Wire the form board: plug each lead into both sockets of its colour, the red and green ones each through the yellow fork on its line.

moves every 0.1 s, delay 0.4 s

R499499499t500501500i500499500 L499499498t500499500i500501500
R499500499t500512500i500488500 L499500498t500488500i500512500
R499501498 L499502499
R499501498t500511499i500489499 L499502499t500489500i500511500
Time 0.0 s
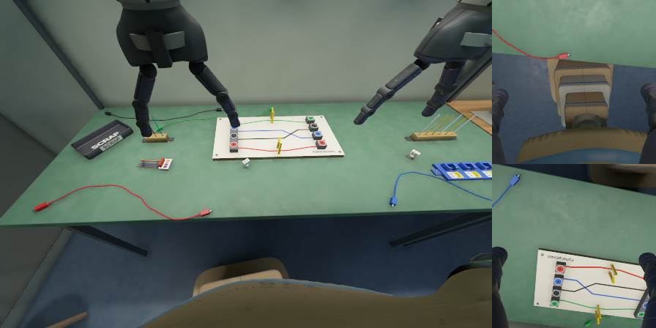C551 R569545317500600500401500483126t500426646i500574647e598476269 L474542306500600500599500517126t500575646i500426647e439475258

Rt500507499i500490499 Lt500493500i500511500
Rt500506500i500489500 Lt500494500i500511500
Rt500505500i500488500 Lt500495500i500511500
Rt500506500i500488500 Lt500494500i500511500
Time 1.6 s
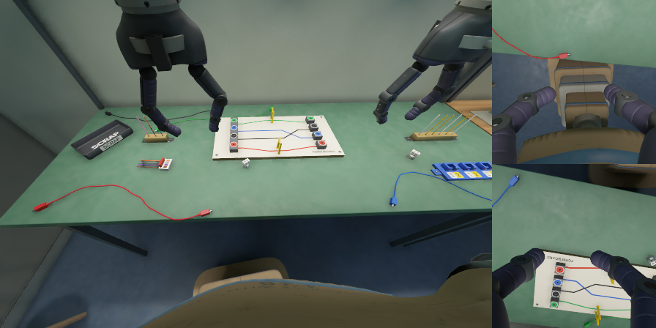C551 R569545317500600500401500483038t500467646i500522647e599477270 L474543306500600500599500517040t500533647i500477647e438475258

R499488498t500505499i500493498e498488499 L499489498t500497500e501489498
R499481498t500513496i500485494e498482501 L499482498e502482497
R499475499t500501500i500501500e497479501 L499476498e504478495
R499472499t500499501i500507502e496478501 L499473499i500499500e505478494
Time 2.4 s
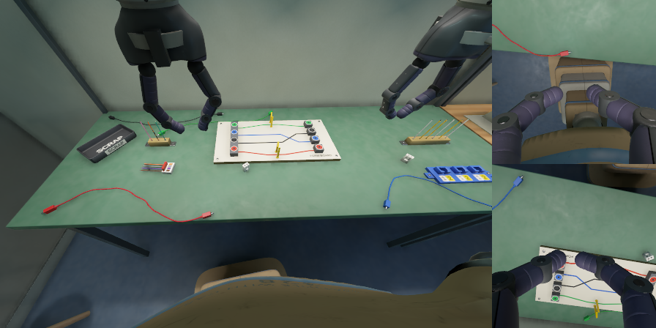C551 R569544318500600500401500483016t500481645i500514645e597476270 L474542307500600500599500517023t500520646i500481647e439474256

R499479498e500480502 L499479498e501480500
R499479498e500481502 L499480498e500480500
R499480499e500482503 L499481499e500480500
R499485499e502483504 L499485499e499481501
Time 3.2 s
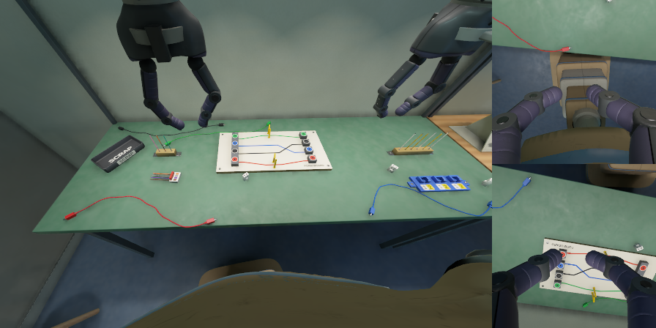C551 R569544320500600500401500483022t500480646i500519646e597477272 L473542309500600500599500517023t500520646i500481647e439475256

hold
hold
L500499499
L503500501501498498500
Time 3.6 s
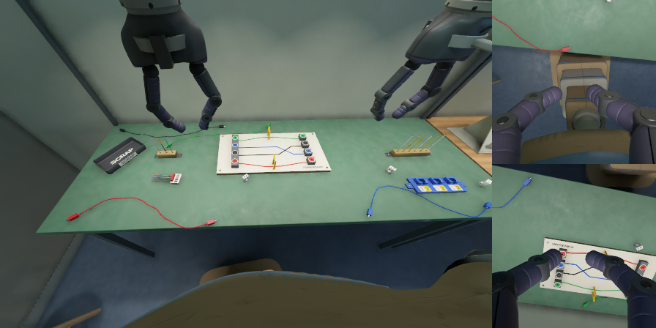C551 R569546320500600500401500483022t500480646i500519646e598477272 L473544309500600500599500517023t500520646i500481647e439474256

L509501502502495496500
L514502504502492494500
L519501507502489491500
R499498498 L524501509502486488500
L527499510502482486500
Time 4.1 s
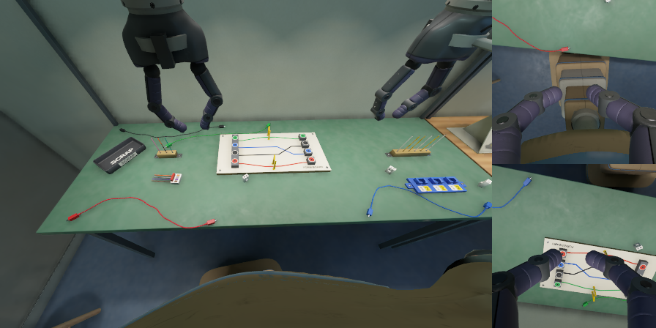C551 R569546320500600500401500483022t500480646i500519646e598477272 L475544309502600501598498519023t500520646i500481647e438474258

L529495512501477483500e485517523
L529490515499473479500e482521526
L527486519496468476500e479524526
L521481523493463474500e478527525
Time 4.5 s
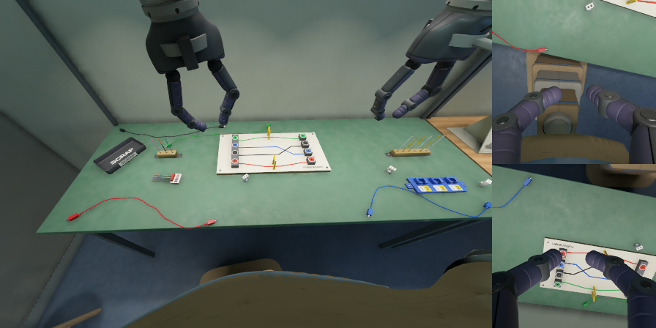C551 R569546320500600500401500483022t500480646i500519646e598477272 L483545313513599504593486534023t500520646i500481647e435477262

L513477528489459471500e476531525
L501475533484456469500e475535524
L487476540479452467500e473539522
L471482546475450466500e472542519
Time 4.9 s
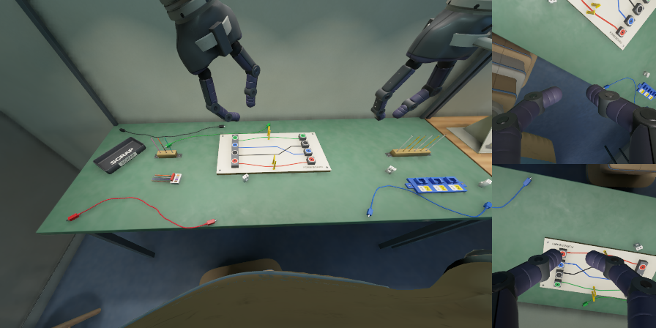C551 R569546320500600500401500483022t500480646i500519646e598477272 L497541320538592513565464567023t500520646i500481647e428485272

L454490551470447465500e472546516
L438505553466444465500e474549512
L430527557466440467500e479552509
L438547556474442475500e491550508
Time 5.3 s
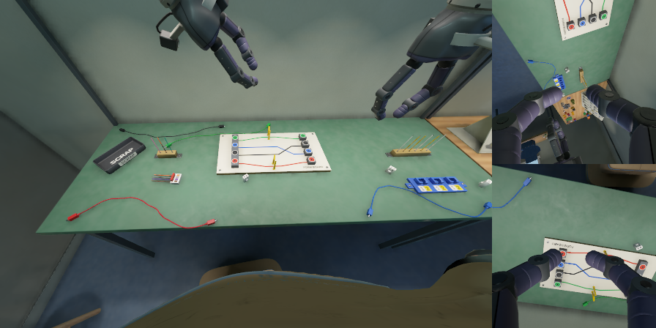C551 R569545320500600500401500483022t500480646i500519646e598477272 L497530339565570531479477595023t500520646i500481647e414504284

L450559551481444483500e502546508
L462560540488448489500e508540506
L467558529492451491500e512537504
L466557519495452492500e515537502
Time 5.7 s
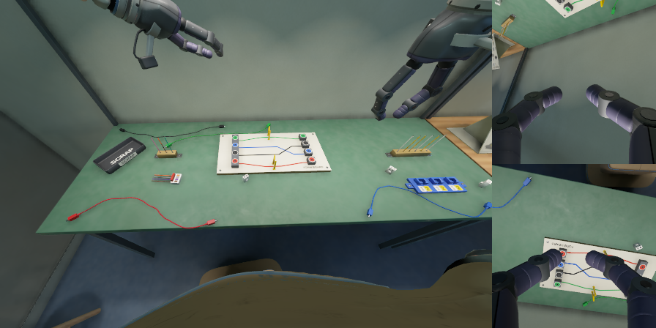C551 R569545319500600500401500483022t500480646i500519646e598477272 L471537364559559556419543540023t500520646i500481647e405526289

L465553508498453493500e515535500
L465551497500455494500e513533498
L468545488501459495500e515531496
L470541481501461497500e515530495
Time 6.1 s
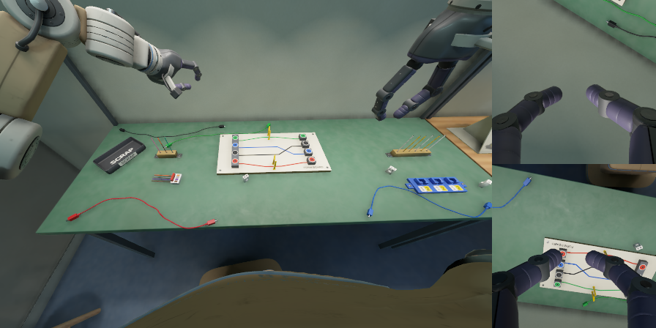C551 R569546319500600500401500483022t500480646i500519646e598477272 L454562381524564573423558474023t500520646i500481647e408539290

L475536476502465499500e514525495
L479531472503468500500
L483524472503472501500
L487519474503477501500
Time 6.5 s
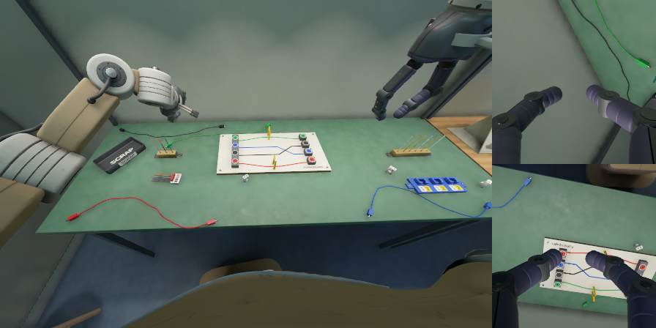C551 R569546319500600500401500483022t500480646i500519646e598477272 L436585381480567572463563431023t500520646i500481647e413554289

L490515476503481502500
L492510480502486502500
L494506485501490501500
L497503491500494501500
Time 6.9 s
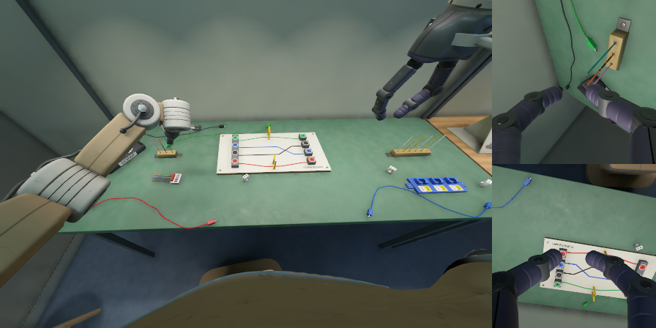C551 R569545319500600500401500483022t500480646i500519646e598477272 L425600370449565556501565424023t500520646i500481647e417565286

hold
hold
hold
hold
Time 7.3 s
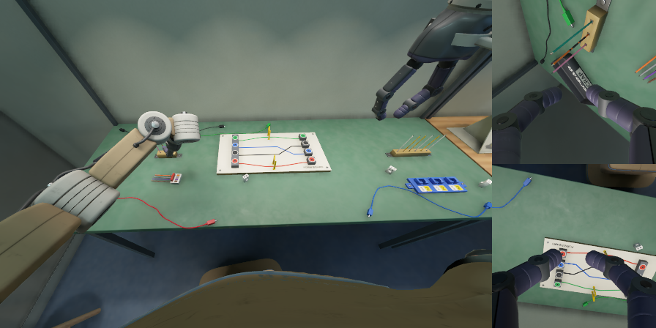C551 R569545319500600500401500483022t500480646i500519646e598477272 L421606361436563544516567428023t500520646i500481647e419570284

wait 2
R502498501501501501500
R507498505503504503500
R512499509505506505500
R518500513507509506500e519509494
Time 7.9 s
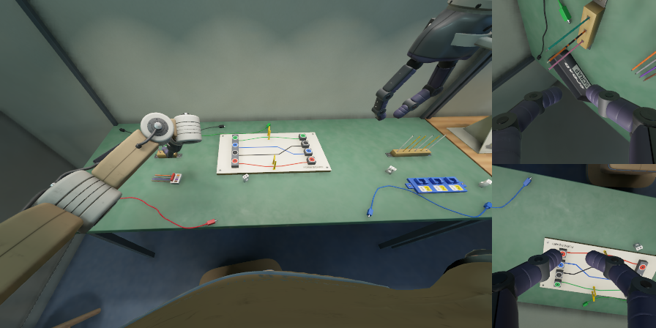C551 R569545319500600500401500483022t500480646i500519646e598477272 L421606360435562543517567428023t500520646i500481647e420570284

R523501517509511508500e523511491
R527502520510513511500e529517489
R531505522511515513500e533524489
R534509523511518514500e534530488
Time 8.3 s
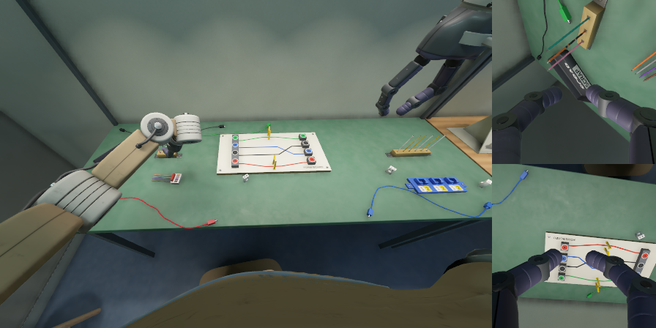C551 R574546324493600507401494492022t500480646i500519646e605480270 L421606360435563543517567428023t500520646i500481647e420570284

R535515525512520516500e535537488
R534521526511521517500e534544490
R531527527510521518500e531551493
R524535529509522520500e527557496
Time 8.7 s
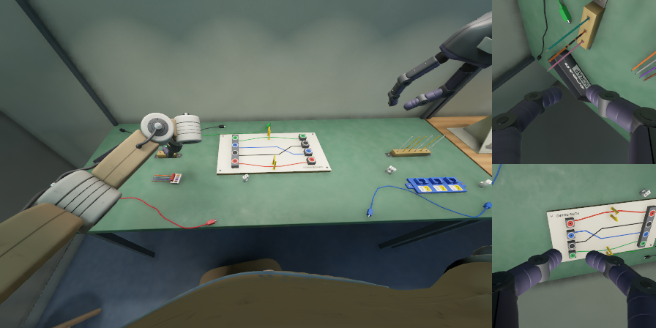C551 R586548333480595523403477509022t500480646i500519646e615487265 L421607360435563543517567428023t500520646i500481647e420570284

R516542531508522522500e521563500
R505547532506521522500e514567505
R494550533505521521500e505569511
R483551536504520519500e496569515
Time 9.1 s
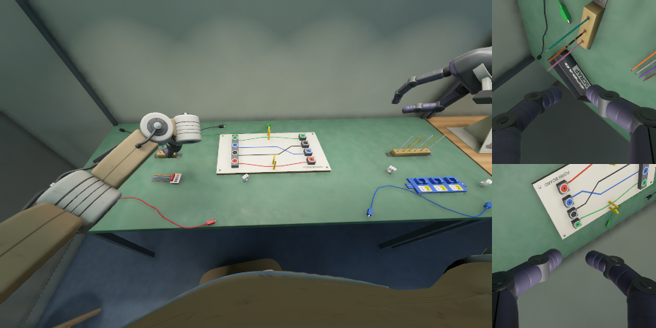C551 R601561348464580547424445535022t500480646i500519646e633512260 L421606361435563543517567428023t500520646i500481647e419570284

R474550537503519515500e487566522
R465546538502517511500e478560528
R458544536500515508500e470555532
R451535532499513504500e465545534
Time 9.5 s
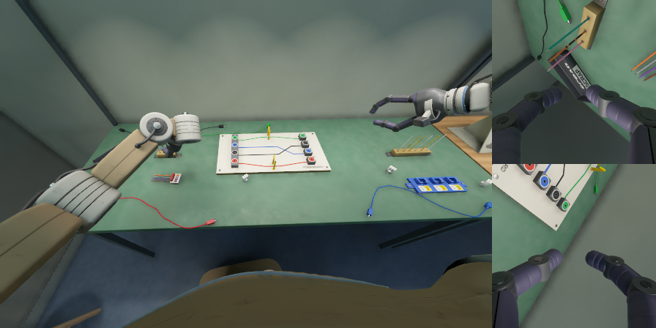C551 R600583364458564565459423549023t500480646i500519646e635541264 L420606360435563543517567428023t500520646i500481647e419570284

R445528528499512501500
R441521524499510499500
R439513519498507497500
R439506513498505496500
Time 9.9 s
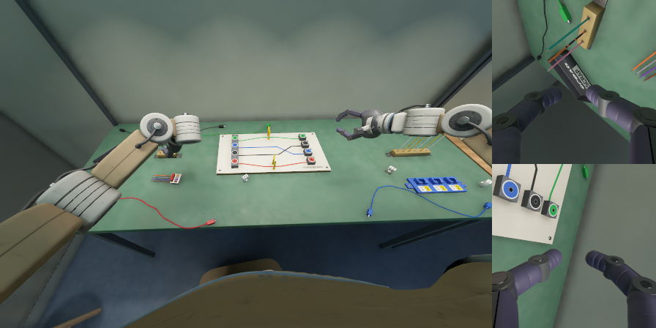C551 R582602381465559573481419556023t500480646i500519646e624565277 L420607360435563543517567428023t500520646i500481647e419570284

R443499508499504496500
R449495505500503496500
R457493502501502496500
R464493500501501496500e474497515
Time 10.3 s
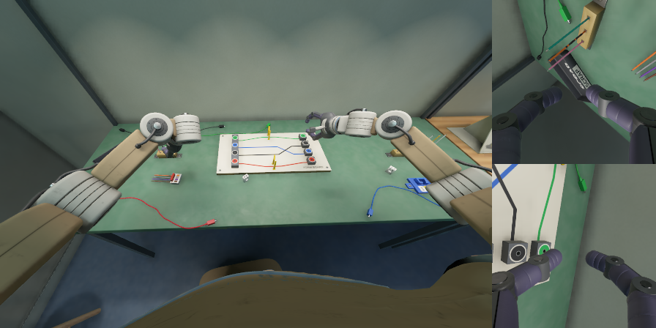C551 R557610390475562575485421560023t500480646i500519646e605575290 L421606360435563543517567428023t500520646i500481647e420570284

R474493498500501497500
R483494498500500498500
R491496498
R497497499
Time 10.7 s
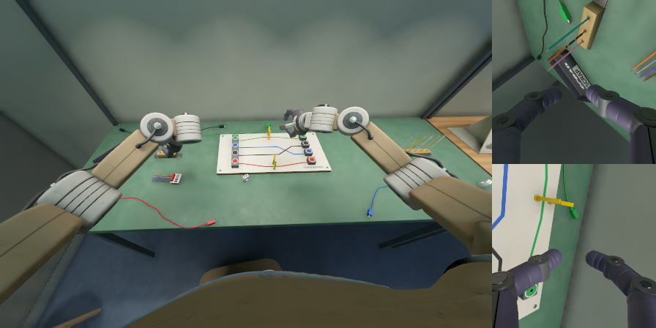C551 R538608392481563575482422560023t500480646i500519646e591576298 L421606360435563543517567428023t500520646i500481647e420570284

hold
hold
hold
B503501494
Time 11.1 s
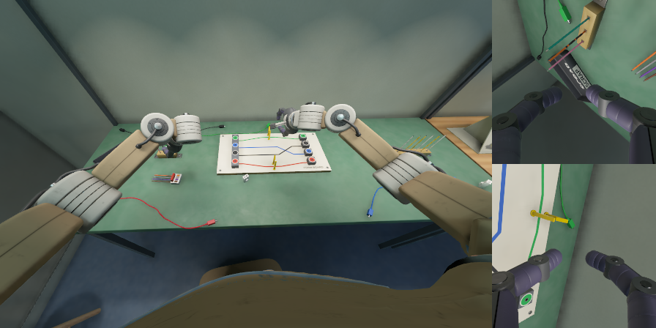C551 R533607392483563575480423560023t500480646i500519646e588576300 L421606360435563543517567428023t500520646i500481647e420570284

B511502482
L499499499 B519504469
B527506457
B532507448
B535507442
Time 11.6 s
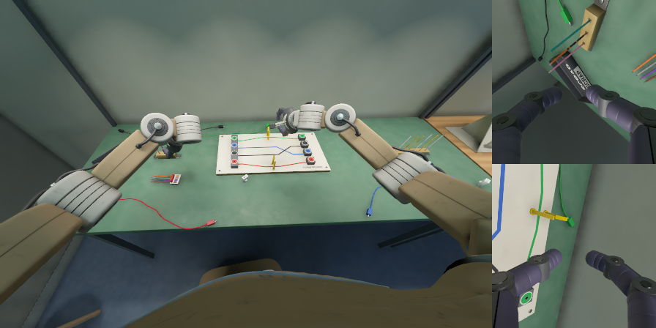C551 R533606393483563576480423560023t500480646i500519646e588576301 L421606361435562543517567428023t500520646i500481647e420570285

B536507441
B536506441
B532506448
B526505458
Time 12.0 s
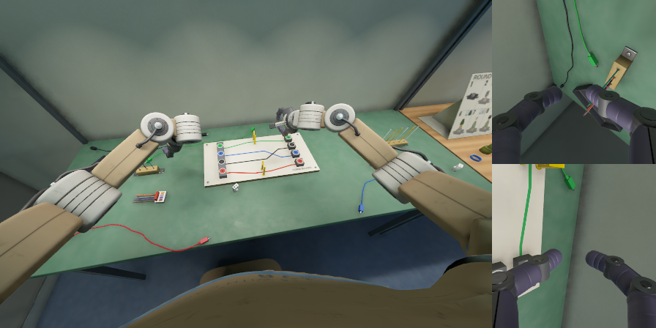C551 R533607392483564575480423561023t500480646i500519646e588576300 L421607360435563543517567428023t500520646i500481647e420570284

B519504469
B511503481
hold
hold
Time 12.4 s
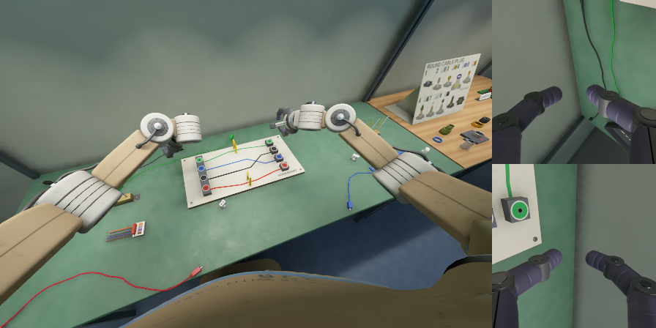C551 R533607392482564575480423561023t500480646i500519646e588576299 L421607360435563542517567428023t500520646i500481647e420570283

hold
hold
hold
hold
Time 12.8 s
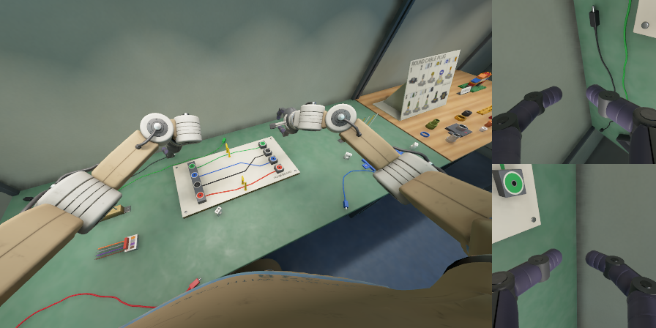C551 R533607392482563575480423560023t500480646i500519646e588576299 L421606360435562543517567428023t500520646i500481647e420571283

hold
L491498493501497498500
L480498487502493496500
L470497480503490494500
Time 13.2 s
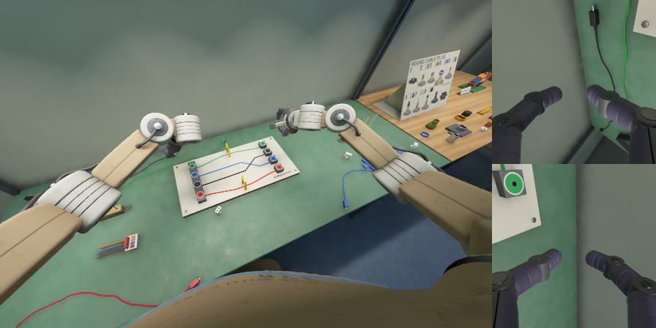C551 R533607392482563575480423560023t500480646i500519646e588576300 L421606360435562543517567428023t500520646i500481647e420570283

L463497476503487493500
L459497474504486492500
L457497472504485492500
L456497471504484492500
